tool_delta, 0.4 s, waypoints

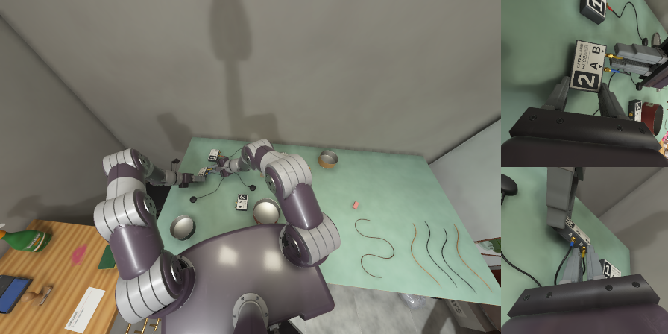R -217 784 517, -84 50 22, -26 -72 64, 14. L -285 806 461, 55 74 38, 84 -50 -22, 54. Base. Camera 846, 0 83 56, 100 0 0

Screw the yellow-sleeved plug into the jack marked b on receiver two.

R501499507500501398500 L499500500500500500490 B500500500
